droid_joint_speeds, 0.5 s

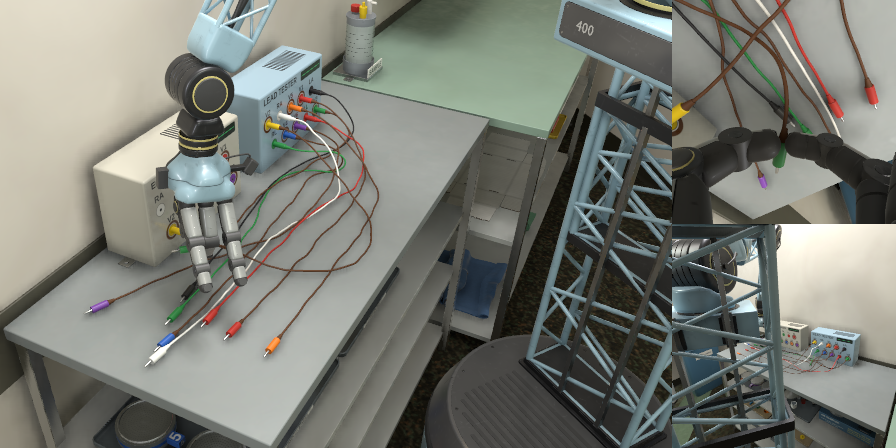R joints 35 68 23 86 -33 26 -87, 782 -222 87, 12 8 -99, 0 100 8, 3, tips 0 -15 158, 30 115 166, 0 11 160, -30 124 157. Torso joints 756. Base. Camera 1052 678 790, -42 -70 -57, -87 49 4

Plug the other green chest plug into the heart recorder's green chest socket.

[-0.01, -0.11, -0.33, 0.23, 0.31, -0.33, 0.70, 1.00, 0.000, 0.000, 0.000, 0.000, 0.000, 0.000, 0.000, 0.000, 0.000, 0.000, 0.000, 0.000, 0.000, 0.000, 0.000, 0.000]
